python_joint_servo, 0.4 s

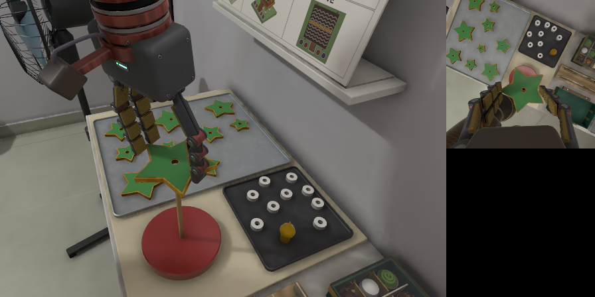R joints 14 6 23 95 9 50 -47, 586 -104 227, 12 9 -99, 47 -88 -2, 88. Torso joints 233. Camera 518 -402 497, 34 68 -65, 91 -41 4
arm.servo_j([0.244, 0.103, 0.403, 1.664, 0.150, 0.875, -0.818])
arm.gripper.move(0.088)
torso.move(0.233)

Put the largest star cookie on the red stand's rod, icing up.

arm.servo_j([0.244, 0.125, 0.440, 1.681, 0.160, 0.798, -0.834])
arm.gripper.move(0.085)
